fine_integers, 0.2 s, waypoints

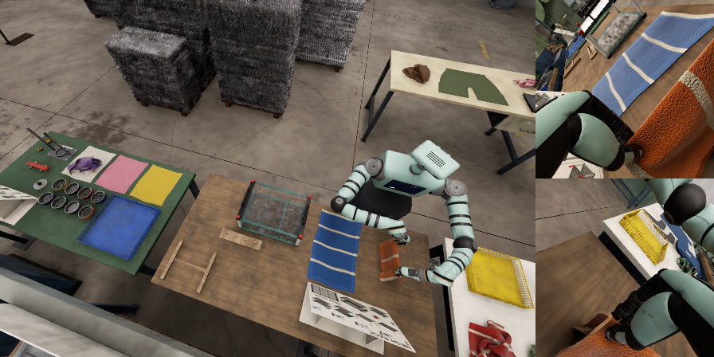R 439 9 931, 1 0 -100, -3 100 0, 4, tips 11 24 105, 17 40 105, 1 43 106. L 612 19 930, 0 1 -100, -4 100 1, 4, tips 13 -27 104, 14 -44 105, 4 -44 104. Base. Camera 1001 -597 2125, -51 -15 -85, -31 95 2
43880,942,93071,-429,31334,-51,440,1120,2434,10489,1744,3954,10462,142,4315,10636,61186,1940,92998,-591,31378,83,420,1283,-2683,10419,1409,-4364,10477,367,-4361,10428,0,0,0

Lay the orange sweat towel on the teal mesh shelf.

41780,1007,94630,-290,31472,-38,0,1453,4942,9584,1579,2522,9785,356,3457,10192,59106,1846,94640,-453,31457,-2,0,1469,-4793,9609,1625,-3083,9902,425,-3927,10247,3,14,1
